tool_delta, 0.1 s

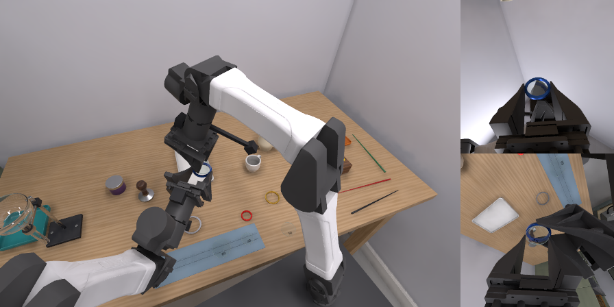R -74 453 391, -34 94 5, -35 -8 -93, 44. L -76 479 382, 31 -24 92, -95 -3 31, 49. Camera 747, 0 73 69, 100 0 0

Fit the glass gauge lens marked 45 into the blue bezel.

R500501500500500502498 L499500500500500500499
